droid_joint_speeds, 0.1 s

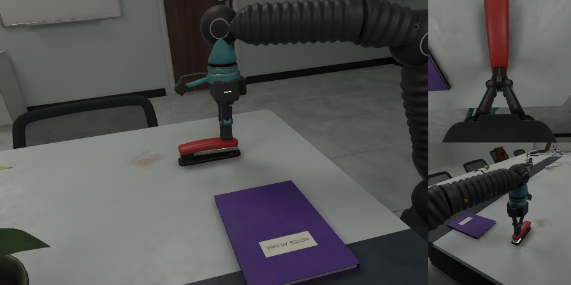R joints 17 13 75 0 91 -17, 558 -150 58, 1 0 -100, 0 -100 0, 0. Torso joints 137. Camera 704 464 352, -16 -88 -45, -97 22 -8

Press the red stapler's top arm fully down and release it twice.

[0.00, 0.02, -0.12, 0.00, 0.10, 0.00, 1.00, -0.001]
